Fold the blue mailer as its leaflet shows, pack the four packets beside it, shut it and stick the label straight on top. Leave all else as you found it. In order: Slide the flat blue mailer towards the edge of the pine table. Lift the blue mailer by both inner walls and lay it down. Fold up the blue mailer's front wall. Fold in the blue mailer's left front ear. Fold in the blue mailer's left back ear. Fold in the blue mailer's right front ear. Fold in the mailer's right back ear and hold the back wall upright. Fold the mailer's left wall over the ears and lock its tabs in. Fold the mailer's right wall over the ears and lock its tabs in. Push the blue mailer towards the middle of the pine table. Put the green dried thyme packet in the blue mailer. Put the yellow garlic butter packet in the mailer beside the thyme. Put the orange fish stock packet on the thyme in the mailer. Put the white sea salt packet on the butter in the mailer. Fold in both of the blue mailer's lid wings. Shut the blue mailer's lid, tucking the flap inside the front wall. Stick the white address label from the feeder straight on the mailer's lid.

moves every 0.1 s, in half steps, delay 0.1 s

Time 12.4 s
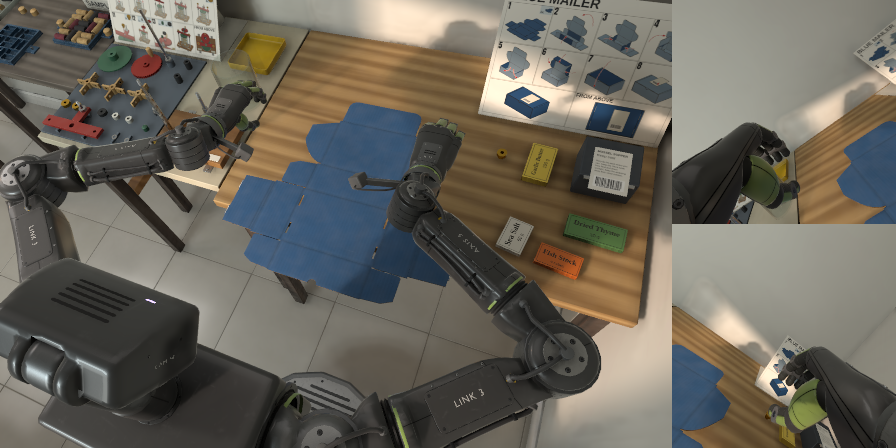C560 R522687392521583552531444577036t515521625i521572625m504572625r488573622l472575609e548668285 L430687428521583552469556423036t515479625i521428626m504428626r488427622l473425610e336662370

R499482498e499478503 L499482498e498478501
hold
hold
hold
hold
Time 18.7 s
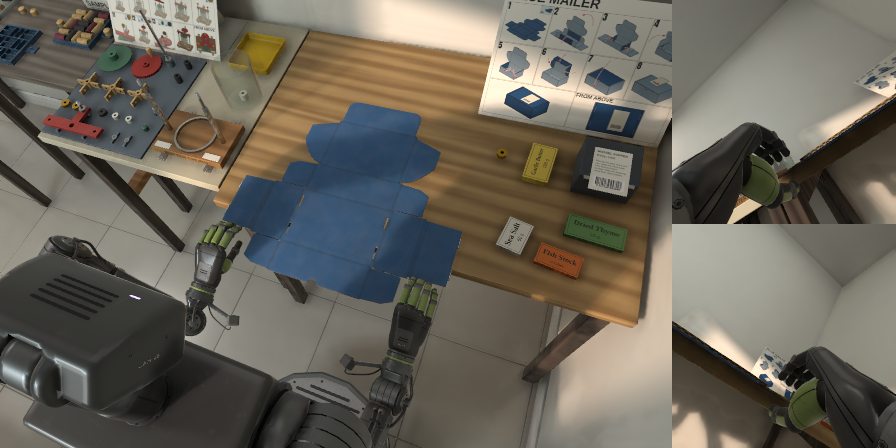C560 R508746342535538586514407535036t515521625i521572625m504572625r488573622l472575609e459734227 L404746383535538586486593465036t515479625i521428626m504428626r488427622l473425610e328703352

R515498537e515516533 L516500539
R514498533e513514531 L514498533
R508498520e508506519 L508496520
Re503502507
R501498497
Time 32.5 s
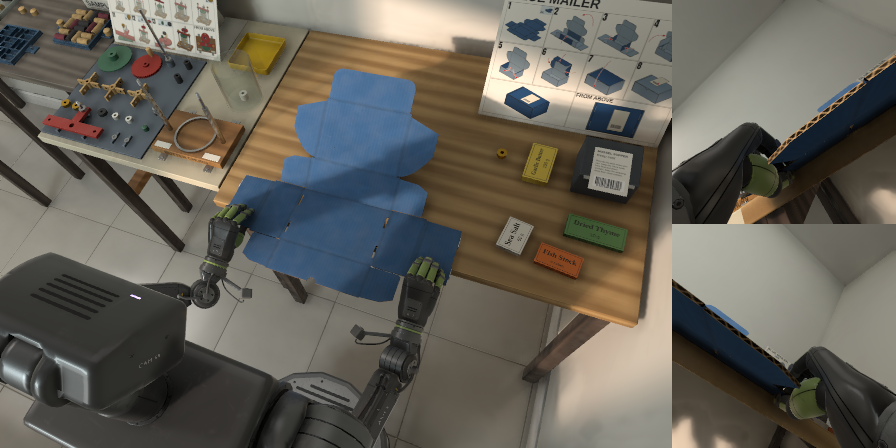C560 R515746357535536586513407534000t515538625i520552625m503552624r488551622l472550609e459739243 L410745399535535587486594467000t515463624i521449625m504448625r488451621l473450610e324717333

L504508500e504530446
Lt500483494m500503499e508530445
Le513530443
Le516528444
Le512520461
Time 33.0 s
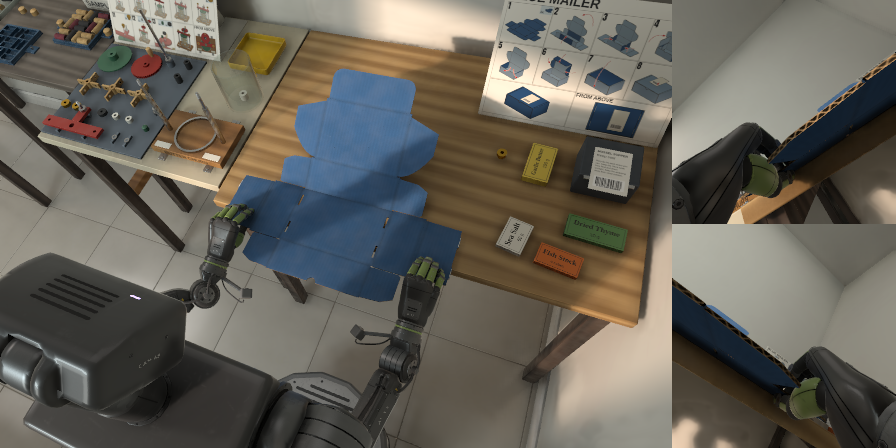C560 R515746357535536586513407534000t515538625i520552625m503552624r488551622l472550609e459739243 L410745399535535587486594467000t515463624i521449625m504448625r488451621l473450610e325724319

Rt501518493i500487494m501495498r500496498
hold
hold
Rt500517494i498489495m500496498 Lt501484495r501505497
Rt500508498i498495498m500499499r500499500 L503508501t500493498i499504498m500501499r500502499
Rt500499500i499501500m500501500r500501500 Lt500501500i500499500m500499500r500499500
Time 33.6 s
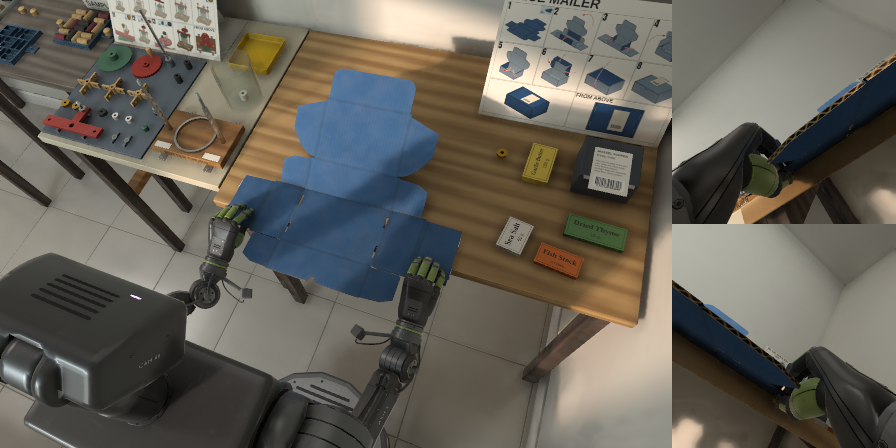C560 R515746357536536586513407534000t516537625i523551625m504552624r487550621l472550609e459739243 L410745399535535587486594468000t515463624i521449625m504448625r488451621l473450610e327727314

Rt500498500i500503500m500503500r500503500l500503500 Lt500502500i500497500m500497500r500497500l500497500
Rt500496500i501504500m500505500r500505500l499505500 Lt500504500i501496500m500495500r500496500l499495500
Rt500489499i501516500m500514500r500515500l500520501 Lt500512500i500485500m500489500r500484500l500481500
Rt500475498i501528499m500522501r501522500l500526500 Lt500521499i500479500m500483500r500478501l500477500
Rt500467498i499529500m500533501r500533500l500531500 L500500500498500501500t500513500i499480500m500483501r501485500l501480499
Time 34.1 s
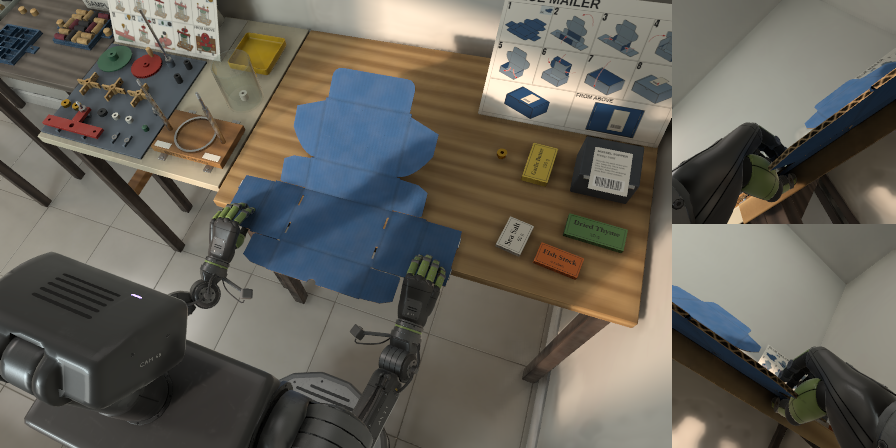C560 R514746357535538586514407535018t515529625i523562625m504562624r487561622l471562610e459739243 L410746399535537586486593466017t515472625i522439625m504440624r487440621l472439610e327727314

Rt500476500i498525500r500526500l500525498 Lt500506500i500490500r500489500l500489499
Rm500516500r500518500l501516497 Lt500499500i500498500r500496500
Rt500498501l501508497
Rl501503499
L502498499
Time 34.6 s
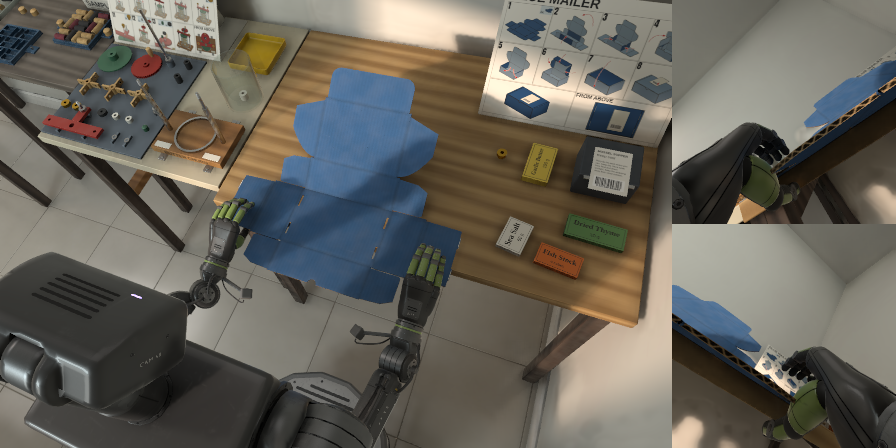C560 R514746357535538586514407535076t515501625i521592625m504592625r488592622l473591609e459739242 L410746399535538586486593465040t515481624i521425625m504426625r488425622l472423609e327727314

hold
hold
R500500496 L500498496
R498500490 L498498490
R495498483e499496481 L493498483
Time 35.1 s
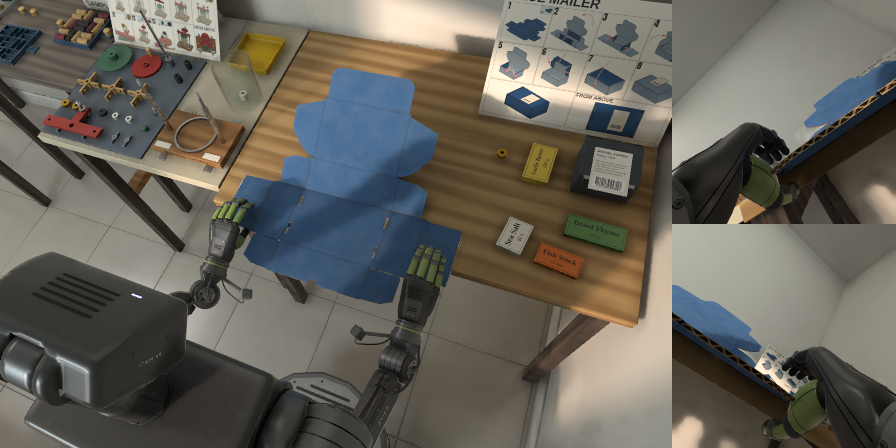C560 R514746357535538586514407535075t515501625i521592625m504592625r488593622l472594607e459739242 L410746399535538586486593465040t515481624i521425625m504426625r488425622l472423609e327727314

R494496479e501494476 L492496480
R488494466e498488462 L488492466
R483490453e497482445 L482490451
R485474463486490502500e544482428 L479492437500506500500
R488458487467476505500e618480424 L477496427500512500500
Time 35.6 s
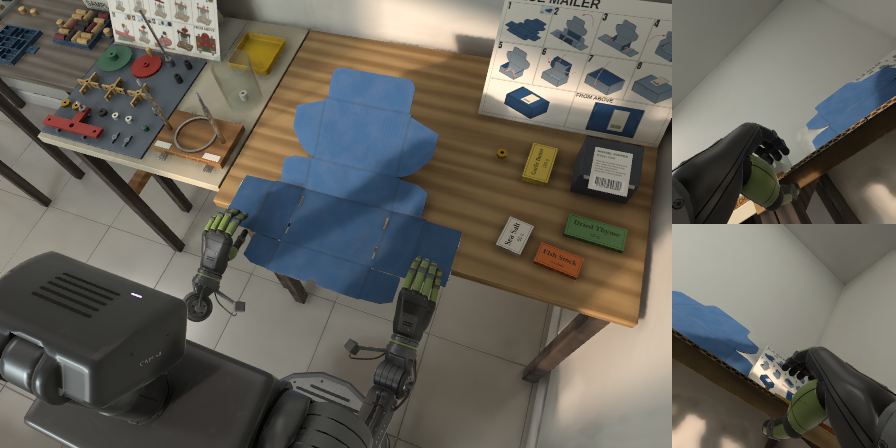C560 R511745348534539585514408537075t515501625i521592625m504592625r488593622l472594607e459736233 L406745389536538585486593465040t515481624i521425625m504426625r488425622l472423609e322724309

R491452504457470507500 L480500424500516500500
R494452507453468506500e697456469 L483502427500518500500
R493454509453468506500e708438502 L484502429500518500500
R489456511453466506500e707414532 L484502429499518498500
R489454511453466506500 L494502431499516498500
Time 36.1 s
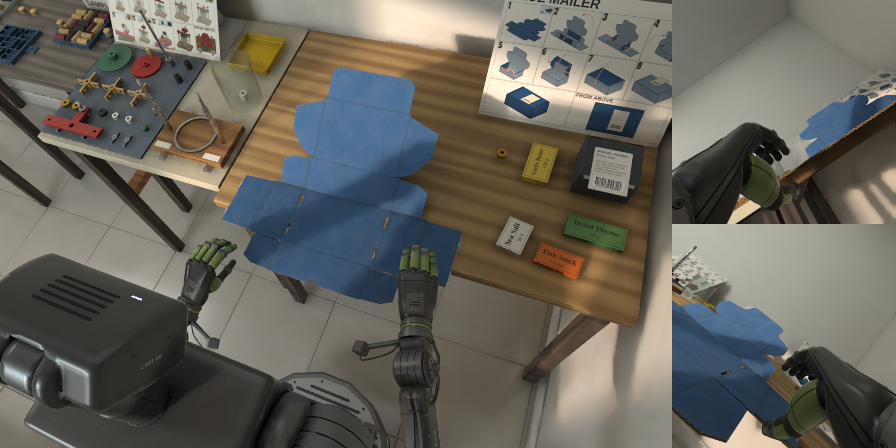C560 R507733348509572568503431573075t515502625i521592625m504592625r488593622l472594607e503727222 L401745369548538579480593468040t515481624i521425625m504426625r488425622l472423609e310713306

R489454511453468506500 L515502436500514500500
R487468521460468501500e608410585 L539502447500510500500
R472490544471460492500e547478600 L557502464
R457508563479454487500e511520617 L566500477500502500500
R447514576482450483500e499524630 L572498481
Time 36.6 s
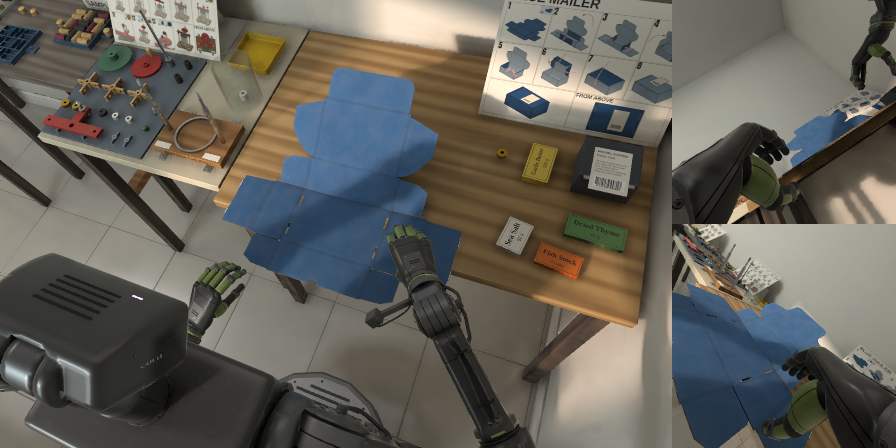C560 R501727354493592538474462589075t515502625i521592625m504592625r488593622l472594607e538705243 L410746354555538574478593470040t515481624i521425625m504426625r488425622l472423609e311714302

R443516582482446483500 L575498482
R440518581482446483500 L576500480
R440518581484446483500 L570498482
R438518581484446481500 L542498487
R439516579482448482500 L511498495
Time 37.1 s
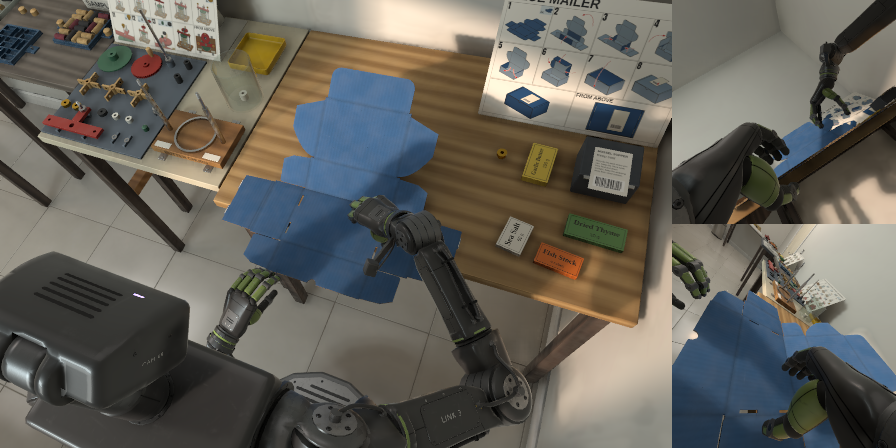C560 R487732373495598519433482572075t515502625i521592625m504592625r488593622l472594607e534708281 L429746350555538574477593470040t515481624i521425625m504426625r488425622l472423609e325726295

R440516574484450483500
R447520565485454484500
R466532540491470489500
R485540517498488494500
R498538501
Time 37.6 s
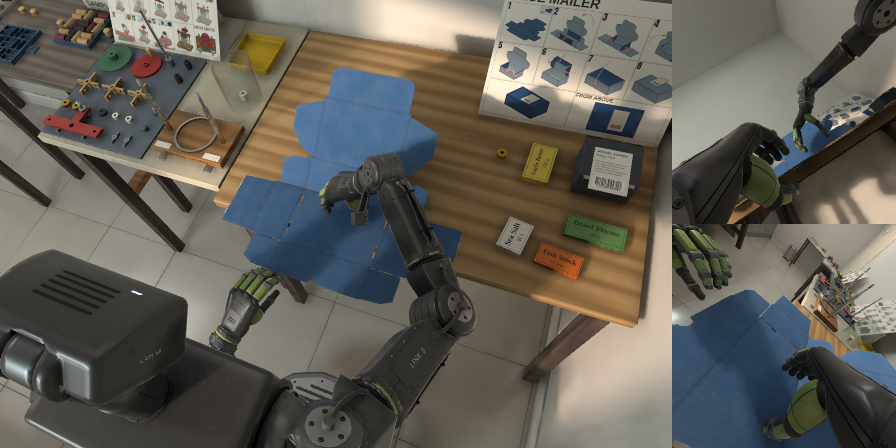C560 R473740391505600503408504538075t515502625i521592625m504592625r488593622l472594607e517701312 L430746350555538574478593469040t515481624i521425625m504426625r488425622l472423609e326727295

R503528497
hold
R503512497499500498500
hold
hold
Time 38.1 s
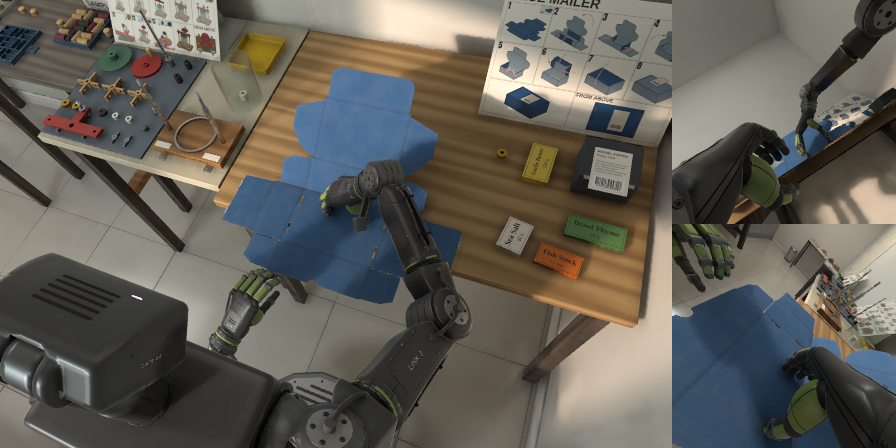C560 R473743391504600505407502537076t515502625i521592625m504592625r488593622l472594607e515703312 L430746349556538574477593470040t515481624i521425625m504426625r488425622l472423609e326727295

Rm500501500
R501512497
R501514497
R501518497
Rm500501501
R503518497
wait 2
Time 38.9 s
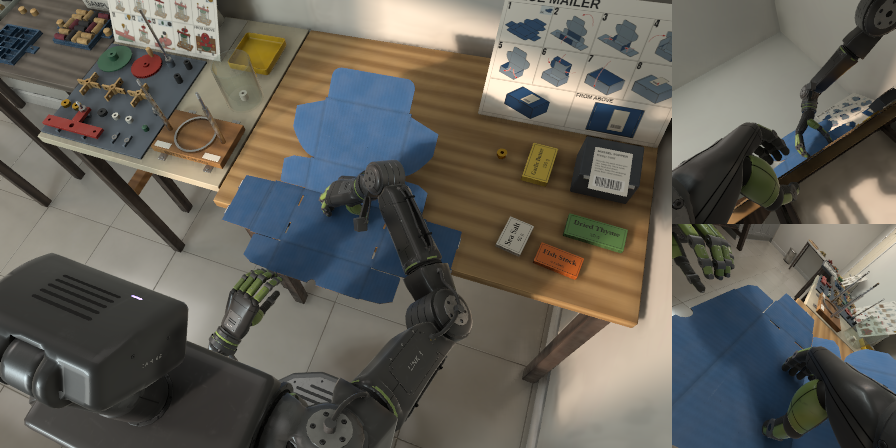C560 R473744391503600505407501537075t515501625i521592625m504592625r488593622l472594607e515703312 L430746349555538574477593470040t515481624i521425625m504426625r488425622l472423609e326727295

L512498530
L523496557e525516518
Ri500501501 L527488567e528518517
L524480555496496502500e528518506
Ri500502500m501502500 L516460534490486506500e530518468
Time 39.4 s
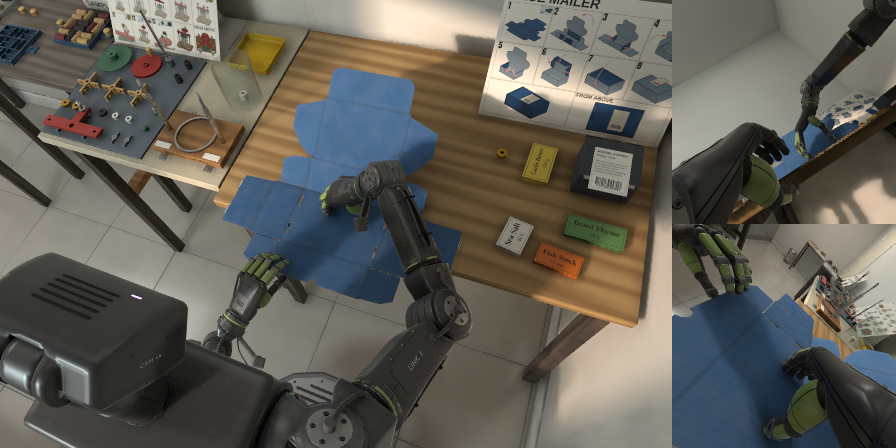C560 R473743391503600505407501537075t515501625i521592625m504592625r488593622l472594607e515703312 L434745359556538574478593470040t515481624i521425625m504426625r488425622l472423609e330730298

L511442517483478511500
L509436518479478513500e561520421
L509438529477480514500t501496500e563522468
Rm499500500 L514446540476488514500t501493500e553524524
Rt500499500 L520458548474498515500t501490499
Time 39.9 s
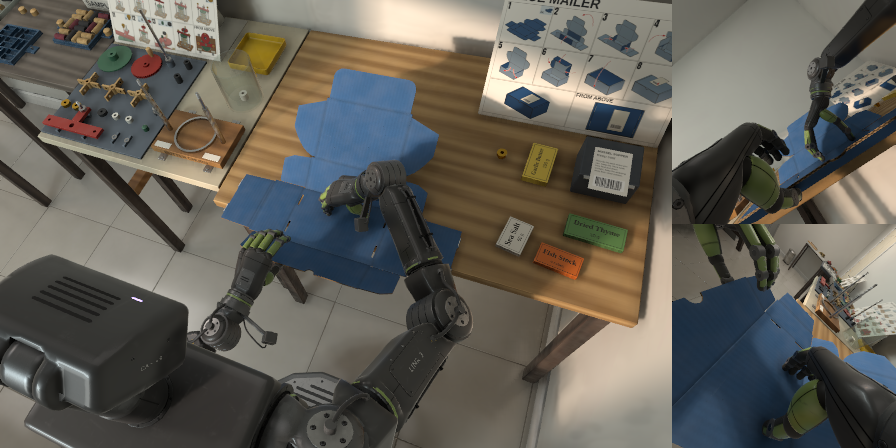C560 R473743391502600505407500537076t515502625i520593625m505594625r488593622l472594607e515703312 L436732366539555574476584451047t515488625i521425625m504426625r488425622l472423609e343735286

Rt500505500i501496501m499498500 L522472554470504517500t501487499
Rt500511500i501493501m500497500 L526482559469506519500t502486499
Rt500515500i501491501m500496500 L528492562467508520500t502485499
Rt500509500i501494500 L527504562467508520500t502485498
Rt500501500i501496500m500499500 L527516562467506520500t502486498
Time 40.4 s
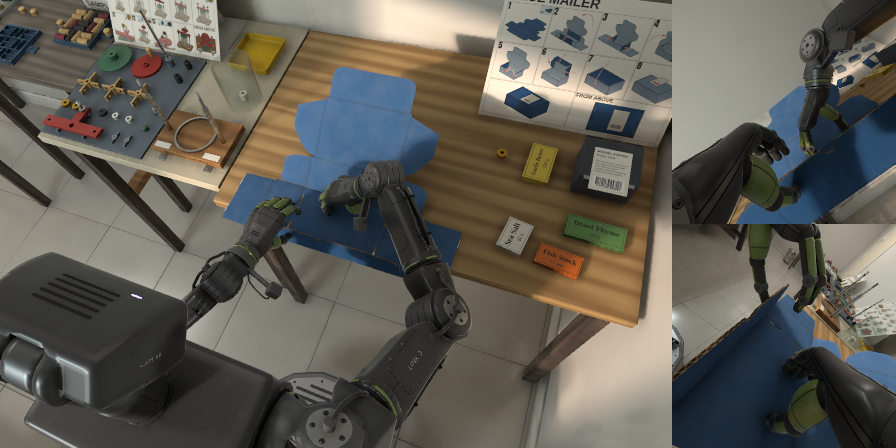C560 R473743391503600505407500537062t515513625i520591626m504590625r488593622l472594607e515703312 L443727381529581552461559429043t515484625i521425625m504426625r488425622l472423609e355739311

Rt500494500i501498500 L524526559467506520500t502488498
Rt500492500i501499500m500501500 L520532548473504518500
Rt500492500 L512536536479502513500
Rt500492500i501500501m500501500 L509536527486500508500t500495499
R504518494t500493500 L505542524491500506500t501495500
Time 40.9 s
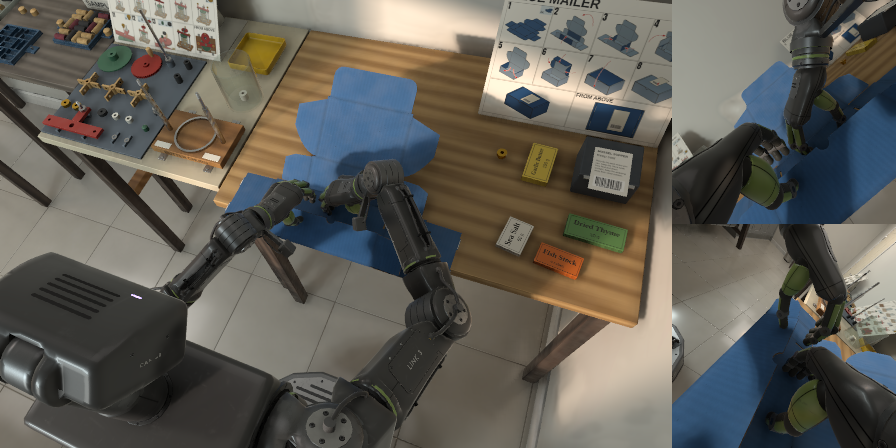C560 R473743391504600505407502538066t515510625i520591625m504590625r488593622l472594607e515703312 L448733391519594528450534420036t515477623i521425625m504426625r488425622l472423609e367736330

Rt500496500m500501501 L503542523t501496500
Rt500495499i502500500m500502500 L501538519499498503500e487500501
Ri503500500 L498538516t503496501e486502497
Rt500497500 Le487504490
Lt504496501
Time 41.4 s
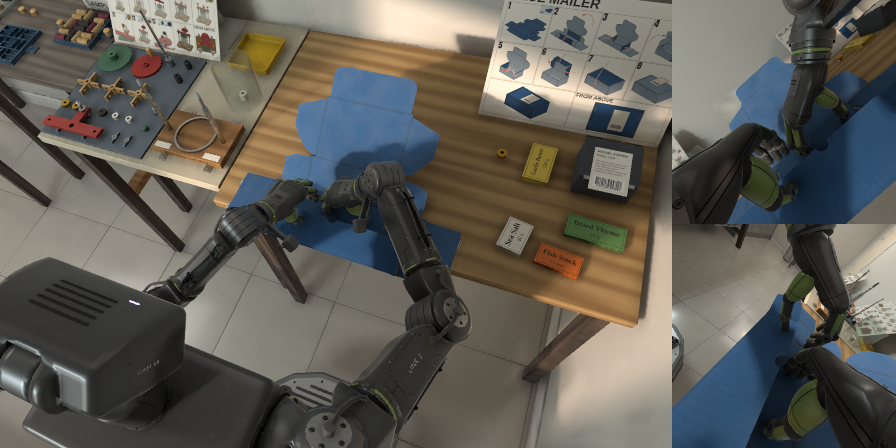C560 R473744391504600506407501538075t515502624i518593625m504591625r488593622l472594607e515703312 L449734392517595526449531420038t513479623i521425625m504426625r488425622l472423609e368734334

Ri504499501m500502501
Lt504497501
Ri504498501m500502501
Ri505498501 Lt505497501
hold
Ri504498500 Lt505497501
Ri504497500
Ri503497500 Lt505498501
Rm500503500
hold
Ri501497500
Lt505499501
hold
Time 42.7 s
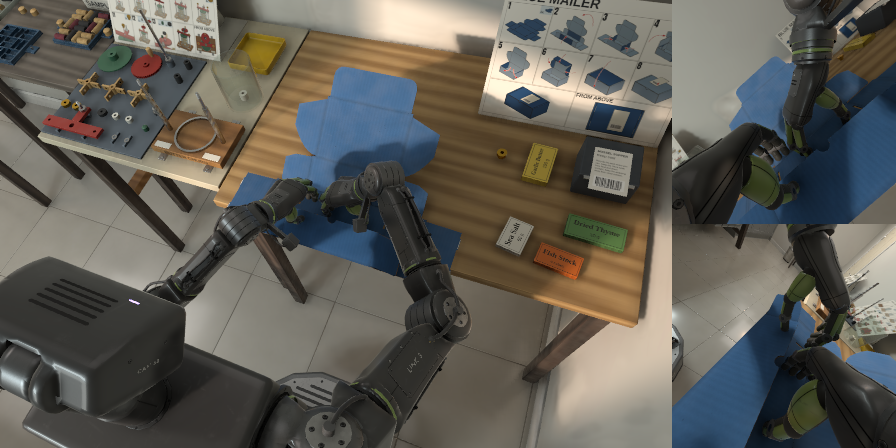C560 R473744391503600505407501538077t515501625i522593625m504592625r488593622l472594607e515703312 L449733392517595526449531420039t515480624i521425625m504426625r488425622l472423609e369734334

Ri500497501
Rm500503501
Lt505499501
Ri500497501
hold
Rm501502501 Lt506500501
hold
hold
Ri500497500
hold
Ri500497500
Rm501501500 Lt505501501
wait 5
Lt505501501
Ri500497501
hold
Lt505502501
Ri500497500
hold
hold
hold
Rm500500501
hold
hold
hold
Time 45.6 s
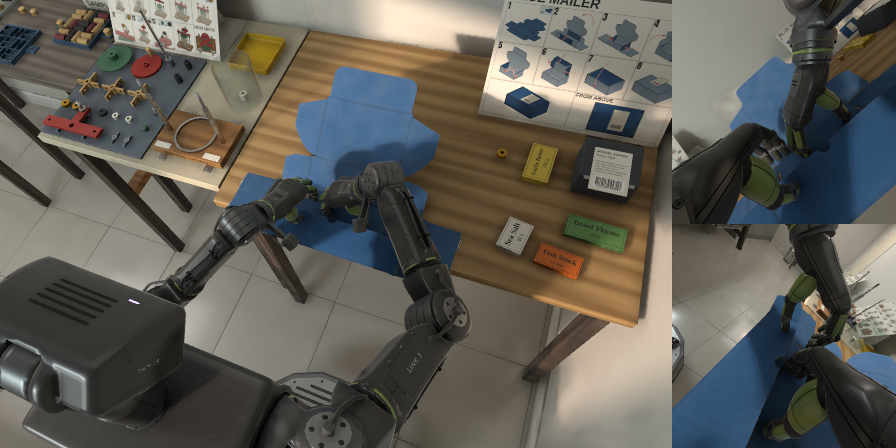C560 R473743391503600505407501537076t515501625i521592625m504593625r488593622l472594607e515703312 L449733392517595526449531420040t515480624i521425625m504426625r488425622l472423609e369734334

hold
Ri500498501
hold
Rm500499500 Lt505502501
hold
Ri500499500m500499500
hold
hold
Ri501499500
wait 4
Rm499500500
hold
Ri501499500 Lt504502501
hold
hold
L494528502504498498500
L487506490509496496500
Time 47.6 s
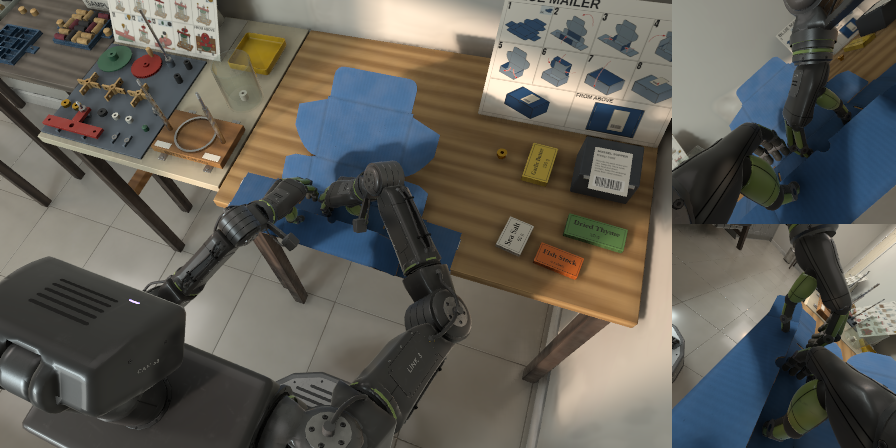C560 R473744391503600505407501537076t515501625i521592625m504593625r488593622l472594607e515703312 L449733392517595526449531420039t515480624i521425625m504426625r488425622l472423609e369734334

Ri501499501 L484488476518496491500t503504501
L479476463526494485500
L474476452529492482500
L472480447531492481500t499500500
L473490444534492482500t498500500
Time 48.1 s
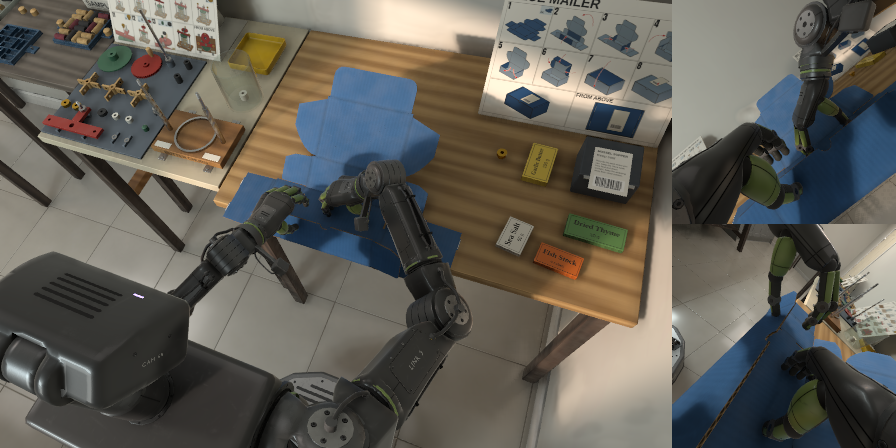C560 R473744391502600505407500537077t515501625i523592626m503593625r488593622l472594607e515703312 L445727384526586544457551426042t518483625i521425625m504426625r488425622l472423609e362738323

Ri498499501m501499501 L472500442534492482500t497498500
L472510442534494482500t498498499e446496384
Ri498499500 L472520442534494482500e453486374
L482520456525496488500
Ri498499499 L495514476
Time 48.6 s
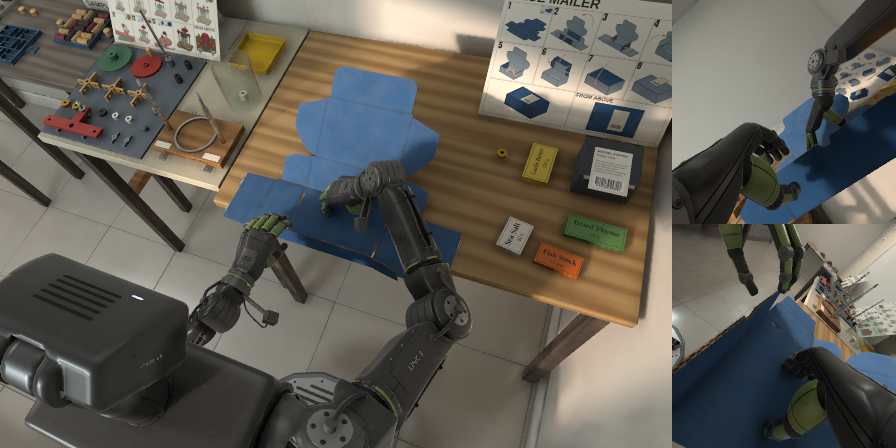C560 R473743391502600505407500537076t515501625i522592626m504592626r488593622l472594607e515703312 L439727372534565568472576441040t515481625i521425625m504426625r488425622l472423609e349738293

Rm501500500
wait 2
Ri498500500
hold
L498502501
hold
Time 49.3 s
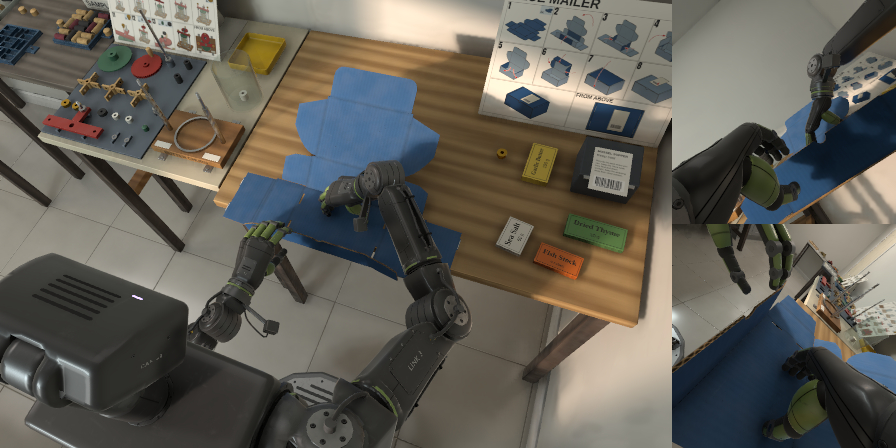C560 R473744391503600505407501537076t515501625i521592625m504592625r488593622l472594607e515703312 L438728369535561571474579445040t515481624i521425625m504426625r488425622l472423609e348737287

L499502503
Ri498500501
hold
L491502499497502499500t500505500i500495500m500495500r500495500l500495500
L458518491484506493500
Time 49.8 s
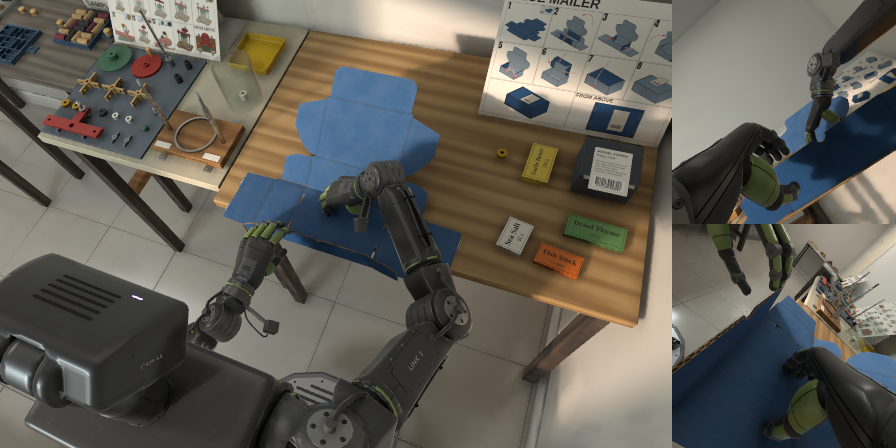C560 R473743391503600505407501537076t515501625i521592626m504592625r488593622l472594607e515703312 L438729369535561571474579445040t515481624i521425625m504426625r488425622l472423609e348737287

L426536487469512487500
Ri499499500 L416540500458516482500
L422538516453518480500e378428567
L434526525450518479500e385414590
L445512524449518480500
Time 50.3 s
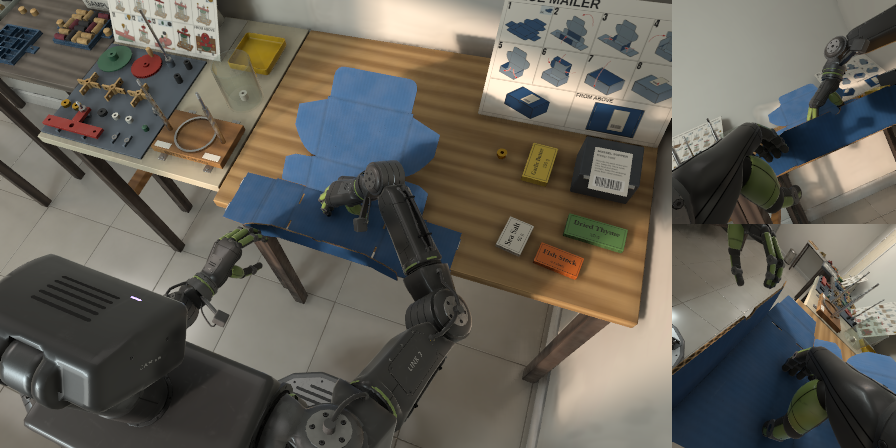C560 R473743391503600505407501537076t515501625i520592626m504592625r488593622l472594607e515703312 L421738368551573546475564427050t515486624i521421625m504421625r488421622l472418609e322725294

L452500524449518480500
L455494523449518480500
L461488520448518478500
Rm501501501 L470486521451518481500
L479490517466512486500
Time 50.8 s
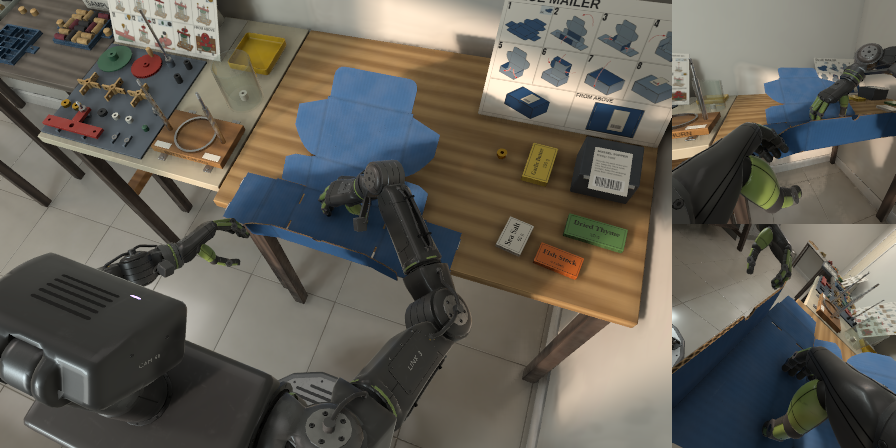C560 R473743391503600505407501537076t515501625i521592626m504592625r488593622l472594607e515703312 L409738372570572500469530410050t515486624i521421625m504421625r488421622l472418609e301695318

Ri500501499m501502500 L487492512479508491500
Rm500502500 L494496507484506493500
L497496508484506493500
L494496507484506493500
L492494507485506495500
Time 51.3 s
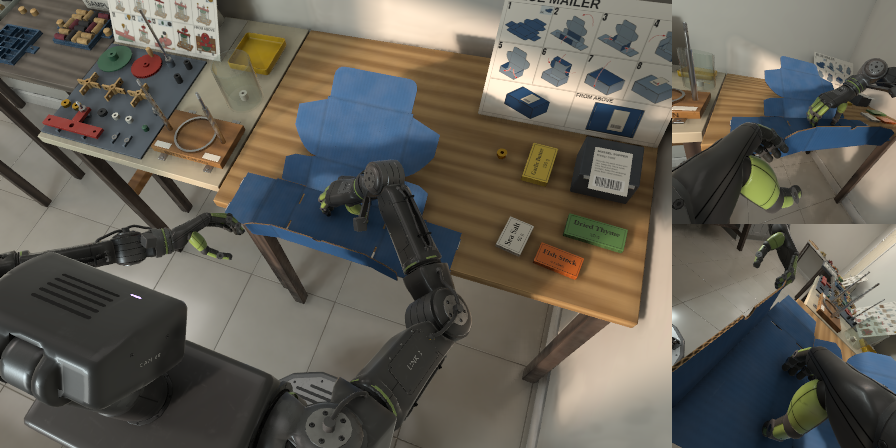C560 R473744391503600505407501537076t515501625i521592625m505592625r488593622l472594607e515703312 L406736374576561476463511408050t515486624i521421625m504421625r488421622l472418609e300678331

Ri499501501m499502501 L513496499488504496500
L550498486
L565498489
L545496516498500501500
Rm499502501 L525494535
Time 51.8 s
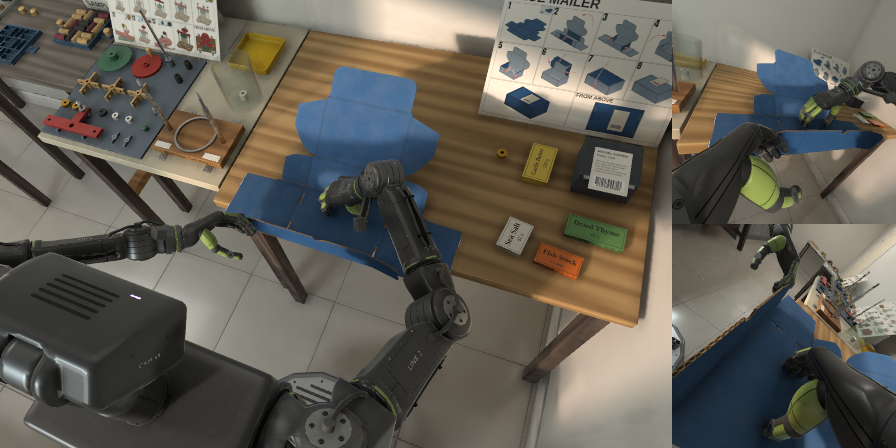C560 R473743391503600505407501537076t515501625i521592625m504592625r488593622l472594607e515703312 L414735374577557470461505408050t515486624i521421625m504421625r488421622l472418609e304679338

L526494543497500503500
L536496541m500499500
L547496535497500503500
Ri500501500 L553498519m500498500
L558496500498500501500
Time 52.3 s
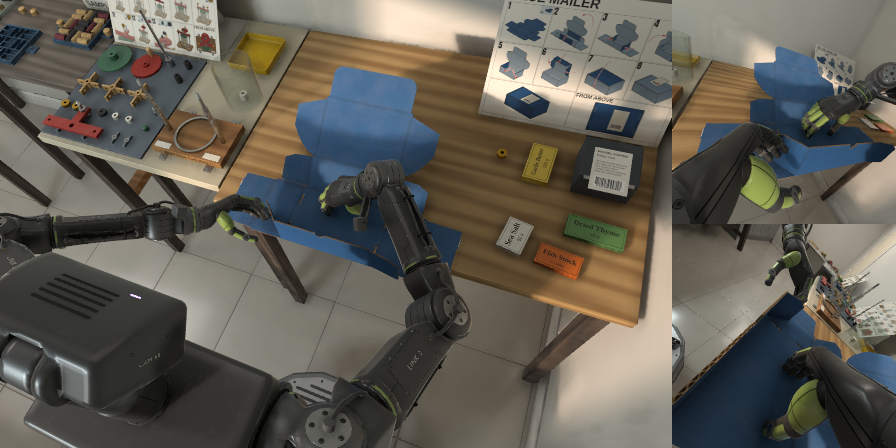C560 R473743391503600505407501537076t515501625i520592626m504592625r488593622l472594607e515703312 L422734383576557469461502408049t515486624i521422625m504421625r488421622l472418609e312677350

L555498486498500501500
L536498488i500497501
Rm499503501 L514498492i500498501
Ri500501500
hold
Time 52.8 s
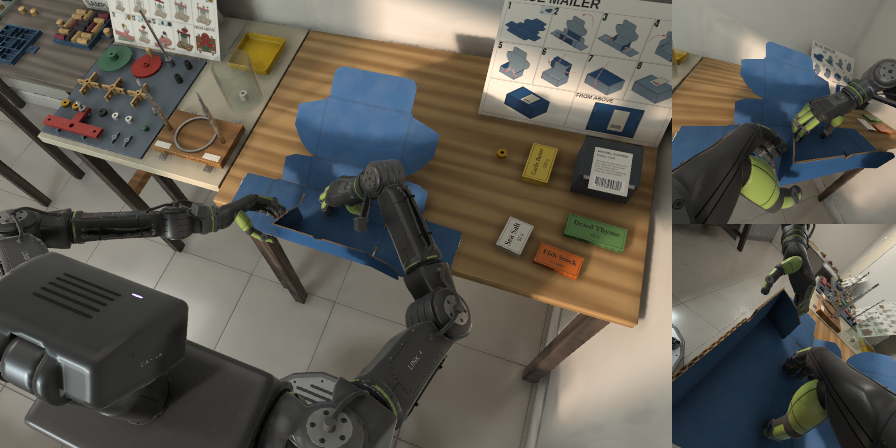C560 R473744391503600505407501537076t515501625i521592625m504592625r488593622l472594607e515703312 L432734382575557468461500408051t515486624i521419626m504420625r488421622l472418609e318681356

Ri501501500
Li500501499
L502498499
hold
L504498498
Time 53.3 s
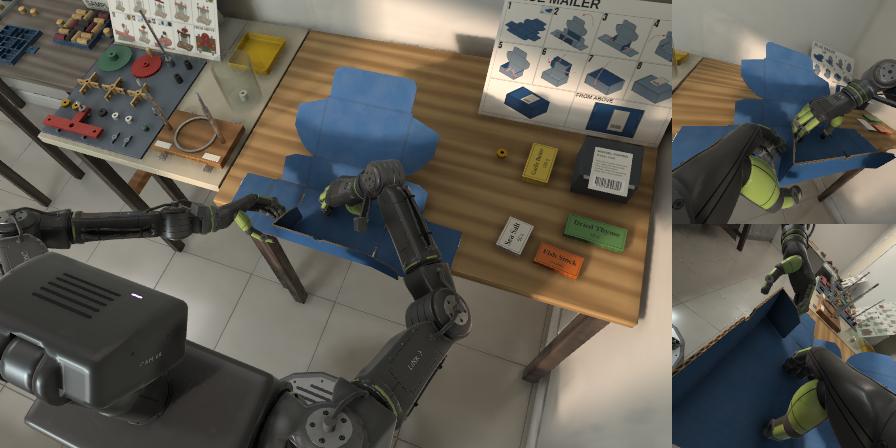C560 R473744391503600505407501537076t515501625i521592625m505592625r488593622l472594607e515703312 L432734382575557468461500408051t515486624i521420625m504420625r488421622l472418609e318681356

hold
Rm498503501
Rm498503500
Lt500489500i500510500m500511500r500511500l500511500
L506500498t500488500i500512500m500512500r500512500l500513500
Ri500501500 L511500495t500488500i500512500m500512500r500512500l500512500
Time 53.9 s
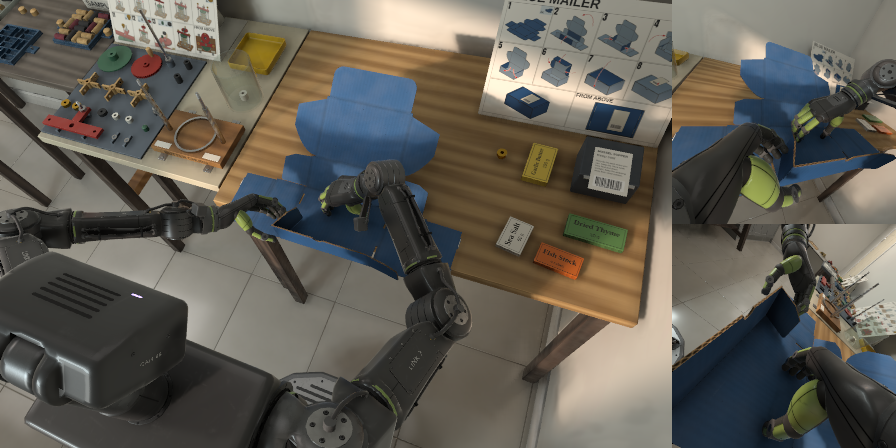C560 R473744391503600505407501537077t515501625i521593625m503593625r488593622l472594607e515703312 L433734382575557468461500408041t515481624i521424625m504425625r488426622l472424609e319681356

L510500494t500490500i500511500m500507500
Rm499501501 L510498494t500503500i500499500m500505500r500505500l500505500
L509498496t500500499i500501500m500502500r500505500l501505500
Rm500500501 L509498496t501493498i500503499m500501499
L509500494
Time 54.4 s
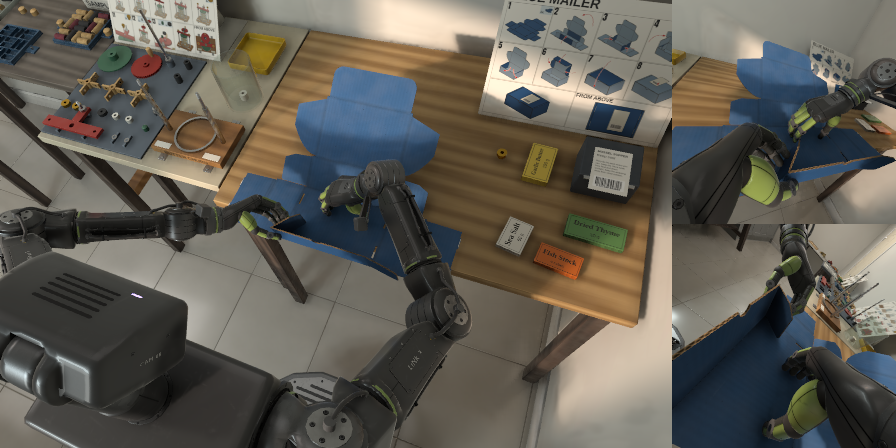C560 R473744391503600505407501537077t515501625i521592625m503594625r488593622l472594607e515703312 L435734381575557468461500408027t515476624i521432625m504436625r488437622l472436609e320682357

L508498493
L509498494t501493499i500505499m500501500r500501500
L507498495t501493499i500506499m500502500l500501500
Rm501500501 L507498495t501492499i500506499r500501500
L506498493t501492498i500506499m500503500r500502500l500502500
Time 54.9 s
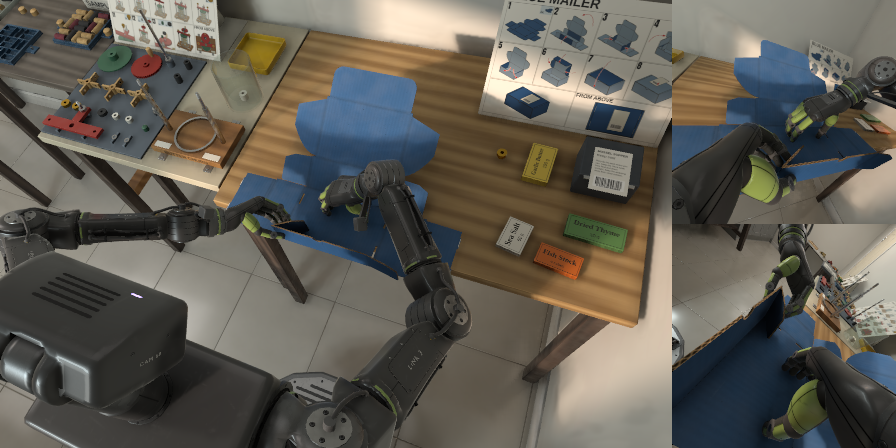C560 R473744391503600505407501537077t515501625i521592625m503593625r488593622l472594607e515703312 L436734380575557468461500408017t515469623i521437625m504437624r488439622l473437609e321683357

L505498491t502491498i500506499m500503500r500503500l500502500
L503498492t502491497i500507498m500504499l500503500
Ri499502500m501499501 Lt501497500i500504499m500502500r500502500
Rm501499500 L502498499r500502500l500502500
hold
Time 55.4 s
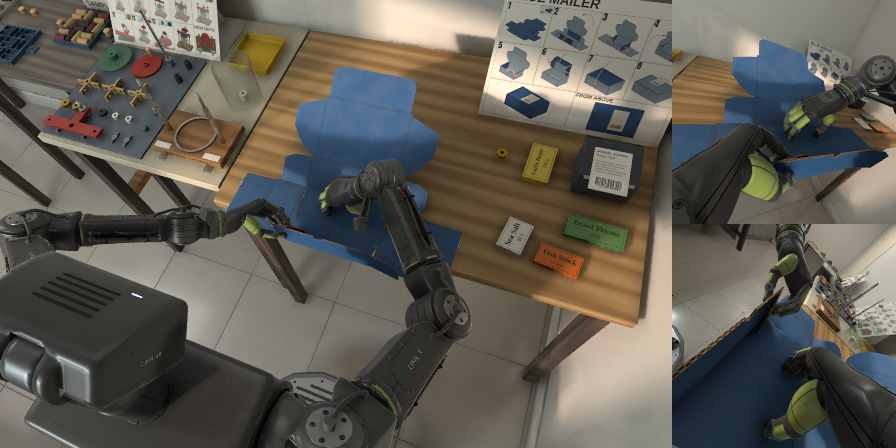C560 R473743391503600505407501537077t515501625i522592625m504593625r488593622l472594607e515703312 L437734379575557468461500408007t515463623i521442624m504441624r488442622l473441609e321684357

Ri498502500 Lt501499500i500501500m500501500r500502500l500502500
Lt501500500i500500501
L500500500t501500500m500500501l500501500
Rm501498501 L499500503t499500500i500500499m500499500r500499500l500499500
L498500505t500502500i500498499m500497500r500497500l500496500
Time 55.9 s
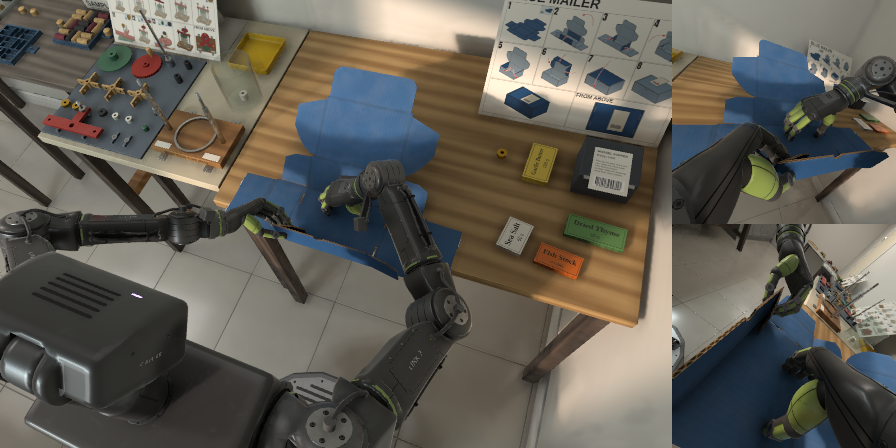C560 R473744391503600505407501537077t515501625i521592625m504593625r488593622l472594607e515703312 L437734379575557468461500408008t516465623i521441625m504441625r488444622l473443609e321684357

L497498508t499504500i500496500m500495500r500494500l500494500
L493498509t500510500i500489500m500488500r500489500l500486500
L491498510t500520500i500479500m500484500r500478500l498481500
Rm501498500 L487500512t500520500i500478500m500485501r500482500l499484500
L481500516t500511501l500490500
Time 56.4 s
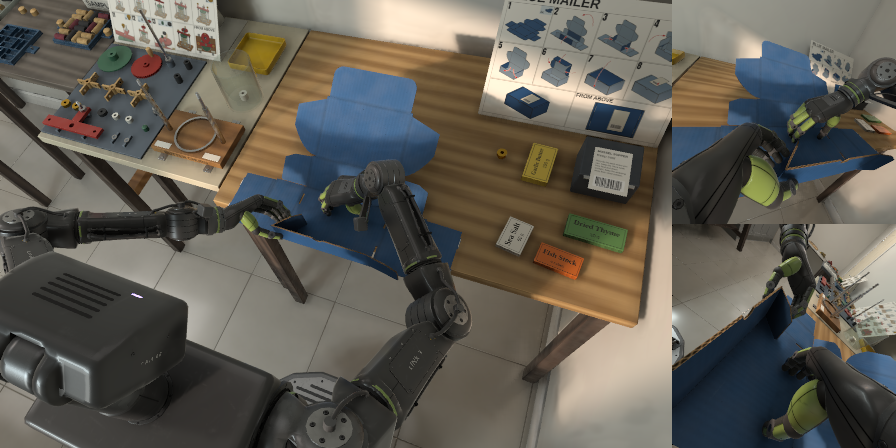C560 R473743391502600505407500537076t515501625i521592626m504593625r488593622l472594607e515703312 L435734381575557468461500408039t515480624i521424625m504427625r488427622l472425609e320683357

L474498517t500502500i500498500m500496500l501496500
Ri499502499 L475496512i500504500
L474498506
L472500501502500499500i500504500
Rm500499501 L465498504
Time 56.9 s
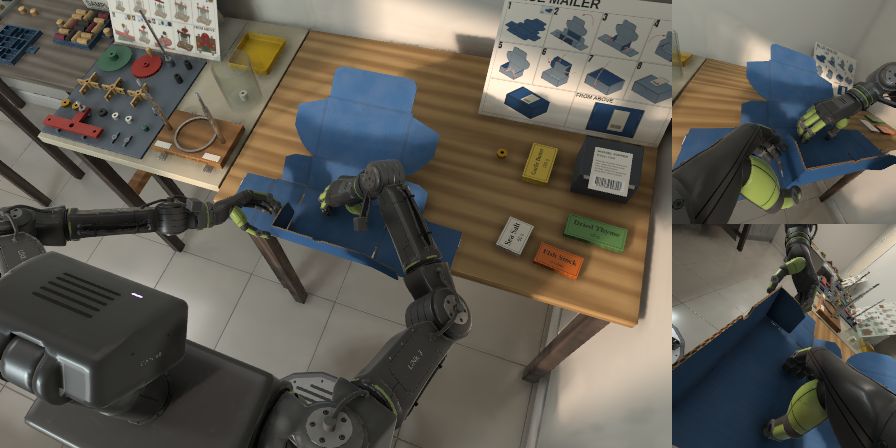C560 R473744391503600505407501537076t515501625i521592625m505592625r488593622l472594607e515703312 L428734385575557468461500408051t515486624i521419625m504421625r488420622l472418609e317678356

L455494512
Rm499499501 L463494537502500499500
Ri499502501 L487502570508500499500
L505506593512500497500
L510506598512500497500
